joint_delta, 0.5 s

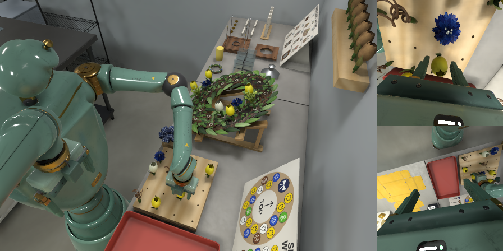R joints 132 42 -80 117 -99 135 -147, 307 -165 432, 0 0 -100, 0 100 0, 110. L joints 99 18 -117 89 119 -77 0, 467 79 60, -6 0 -100, 100 1 -6, 51. Torso joints 365. Base. Camera 662 -338 971, -24 62 -75, 94 35 -1

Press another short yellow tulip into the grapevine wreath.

L501501500502501499500490 B500500500
